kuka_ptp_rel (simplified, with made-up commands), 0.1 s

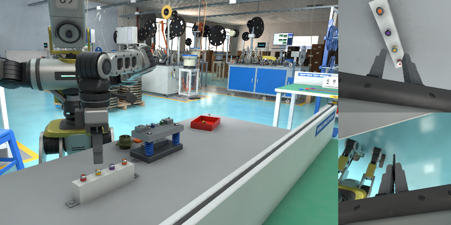R joints 121 52 -86 104 -63 112 -152, 373 -229 1051, 0 0 -100, 51 -86 0, 5. L joints 105 5 -110 43 -66 88 -55, 586 76 898, 0 0 -100, 100 0 0, 32. Torso joints 285. Base. Camera 1175 66 1143, -93 29 -24, 29 96 2

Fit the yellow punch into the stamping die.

R: GRIP(0.0)
L: PTP_REL {A1 -0.87, A2 0.09, A3 -0.24, A4 0.42, A5 -0.39, A6 -1.01, A7 0.27}
